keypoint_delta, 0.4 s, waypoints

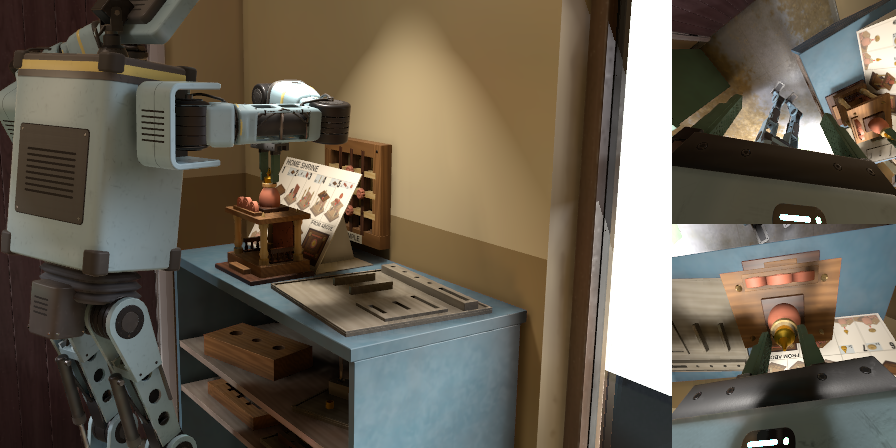R -172 354 2252, -1 100 0, -63 0 78, 37. L -547 190 2415, 0 100 0, 99 0 -17, 110. Base. Camera 610, 0 21 98, 100 0 0

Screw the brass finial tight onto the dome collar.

R499500501522500535481500461 L500500500
